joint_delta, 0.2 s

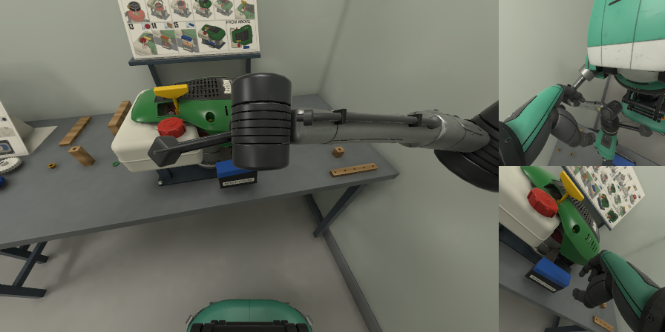R joints 99 27 -78 131 42 -106 77, 446 -1 197, 24 -13 -96, 96 18 21, 15, tips 14 26 124, 15 68 125, 6 44 74, -10 40 66, -22 39 60. L joints 138 20 -69 72 147 -103 -42, 352 -5 506, 0 0 -100, 54 84 0, 66, tips 15 -6 125, 24 -87 126, 7 -87 126, -10 -41 66, -21 -39 60. Torso joints 168. Base. Head 0 35. Camera 183 1 447, 66 0 -75, 0 -100 0

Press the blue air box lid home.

R512593519559544528489499t501500500i500501500m500500500r500500500l500500500 L499501500501500501500501t500500500i500500500m500500500l500500500 B500500500 E500500
